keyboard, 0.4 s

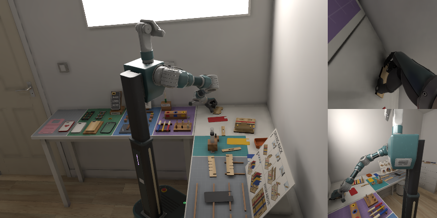R 281 1115 2040, 53 82 -21, 37 0 93, 28, tips 16 17 107, 16 77 108, 7 43 74, -10 40 66, -21 39 59. Base. Camera 1115, -5 46 89, 99 11 0

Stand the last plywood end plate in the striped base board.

> d2 r1 s1 x10 thumb 0 3 0 index 0 -6 0
